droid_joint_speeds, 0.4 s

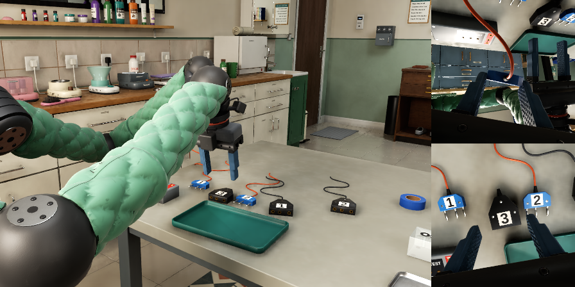R joints 84 -18 -75 84 -101 93 13, 530 493 72, 1 23 -97, 100 -5 0, 62. L joints -34 61 68 127 129 -92 116, 411 540 156, 27 -75 -60, 95 12 28, 44. Torso joints 461. Camera 941 -304 378, -45 85 -26, 88 47 1

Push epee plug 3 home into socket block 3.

[-0.07, 0.02, -0.09, 0.02, -0.05, -0.07, 0.00, 0.43, 0.00, 0.00, 0.00, 0.00, 0.00, 0.00, 0.00, 0.69, 0.000]
